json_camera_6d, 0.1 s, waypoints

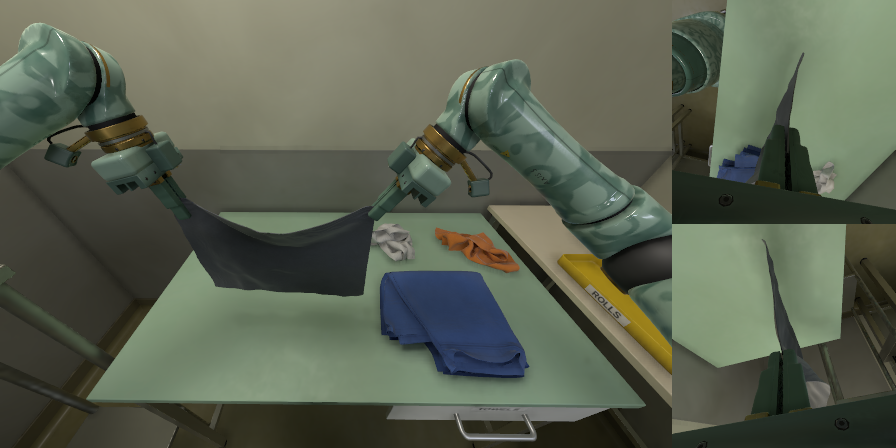R 71 -23 394, -56 62 55, -8 62 -78, 2. L -272 -23 400, 21 76 62, -8 -61 79, 2. Base. Head 0 38. Camera 1389, 0 -79 -62
{"right": {"position": [0.071, -0.023, 0.394], "rotation": [0.825, 0.481, 0.296, -0.081, 0.620, -0.780], "gripper": 0.002}, "left": {"position": [-0.272, -0.023, 0.400], "rotation": [-0.975, 0.210, 0.069, -0.077, -0.614, 0.785], "gripper": 0.002}, "base": [0.000, 0.000, 0.000], "head": [0.001, 0.663]}

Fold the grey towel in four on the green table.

{"right": {"position": [0.072, 0.004, 0.387], "rotation": [0.819, 0.491, 0.297, -0.086, 0.617, -0.782], "gripper": 0.003}, "left": {"position": [-0.279, 0.007, 0.395], "rotation": [-0.974, 0.215, 0.064, -0.083, -0.610, 0.788], "gripper": 0.003}, "base": [0.000, 0.000, 0.000], "head": [0.001, 0.669]}
